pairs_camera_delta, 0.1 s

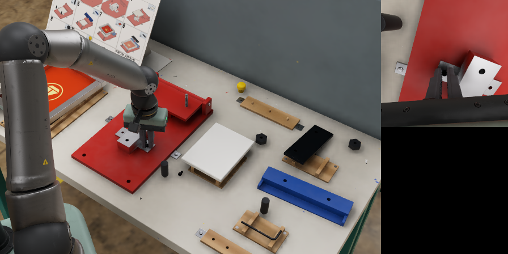R -119 44 1489, -1 70 71, -99 -12 11, 8. Base. Camera 1121, 0 -70 -71

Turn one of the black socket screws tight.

position x=+0 y=+1 z=+1 rotation rx=+0.0 ry=+0.3 rz=+0.7 grip=-8 | base forward=+0 left=+0 turn_left=+0.0
